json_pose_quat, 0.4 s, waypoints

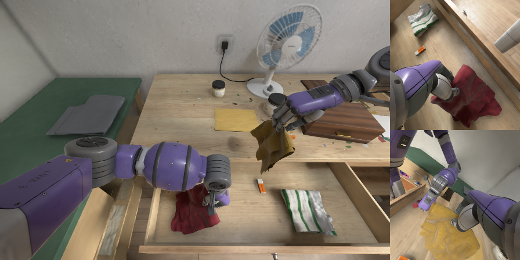R 416 -250 343, 0 20 -98, 1 98 20, 0, tips 15 43 122, 16 57 125, 3 56 124, -13 52 121. L 290 -38 88, 0 54 -84, 0 84 54, 0, tips 16 -44 122, 21 -59 125, 4 -57 124, -13 -53 121. Base. Head 0 49. Camera 143 0 653, 66 0 -75, 0 -100 0
{"right": {"position": [0.416, -0.250, 0.343], "rotation": [0.002, -0.003, -0.995, -0.099], "gripper": 0.000, "thumb": [0.015, 0.043, 0.122], "index": [0.016, 0.057, 0.125], "middle": [0.003, 0.056, 0.124], "ring": [-0.013, 0.052, 0.121]}, "left": {"position": [0.290, -0.038, 0.088], "rotation": [0.001, -0.001, -0.959, -0.282], "gripper": 0.000, "thumb": [0.016, -0.044, 0.122], "index": [0.021, -0.059, 0.125], "middle": [0.004, -0.057, 0.124], "ring": [-0.013, -0.053, 0.121]}, "base": [0.000, 0.000, 0.000], "head": [0.001, 0.851]}

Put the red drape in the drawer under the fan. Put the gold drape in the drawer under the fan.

{"right": {"position": [0.416, -0.249, 0.343], "thumb": [0.019, 0.067, 0.109], "index": [0.019, 0.038, 0.117], "middle": [0.004, 0.048, 0.121], "ring": [-0.013, 0.051, 0.121]}, "left": {"position": [0.290, -0.052, 0.062], "rotation": [0.002, -0.001, -0.957, -0.291], "thumb": [0.019, -0.068, 0.110], "index": [0.020, -0.042, 0.118], "middle": [0.005, -0.050, 0.121]}}
